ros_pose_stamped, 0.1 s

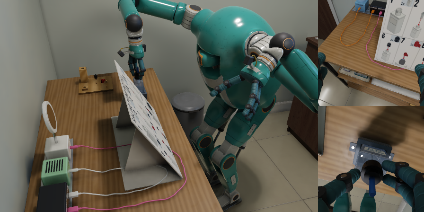R 449 -120 923, -1 1 -100, 5 -100 -1, 31, tips 0 -24 145, 12 24 147, -12 24 146. L 393 434 1056, 79 4 -61, 3 -100 -3, 126, tips 0 75 145, 12 -74 147, -12 -74 147. Base. Camera 932 1006 1542, -39 -74 -55, -88 47 -2
right_pose: {position: {x: 0.4486, y: -0.1196, z: 0.9235}, orientation: {x: -1.000, y: -0.023, z: 0.003, w: 0.007}}
right_gripper: {position: 0.0311}
right_thumb: {thumb_x: 0.0000, thumb_y: -0.0241, thumb_z: 0.1450}
right_index: {index_x: 0.0115, index_y: 0.0237, index_z: 0.1466}
right_middle: {middle_x: -0.0115, middle_y: 0.0245, middle_z: 0.1460}
left_pose: {position: {x: 0.3929, y: 0.4343, z: 1.0563}, orientation: {x: -0.896, y: -0.006, z: -0.443, w: 0.019}}
left_gripper: {position: 0.1261}
left_thumb: {thumb_x: 0.0000, thumb_y: 0.0751, thumb_z: 0.1454}
left_index: {index_x: 0.0115, index_y: -0.0741, index_z: 0.1465}
left_middle: {middle_x: -0.0115, middle_y: -0.0741, middle_z: 0.1465}
base: {forward: 0.0000, left: 0.0000, turn_left: 0.000}

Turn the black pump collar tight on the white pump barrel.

right_pose: {position: {x: 0.4486, y: -0.1196, z: 0.9237}, orientation: {x: -1.000, y: -0.023, z: 0.003, w: 0.007}}
right_gripper: {position: 0.0375}
right_thumb: {thumb_x: 0.0000, thumb_y: -0.0282, thumb_z: 0.1450}
right_index: {index_x: 0.0115, index_y: 0.0261, index_z: 0.1466}
right_middle: {middle_x: -0.0115, middle_y: 0.0264, middle_z: 0.1459}
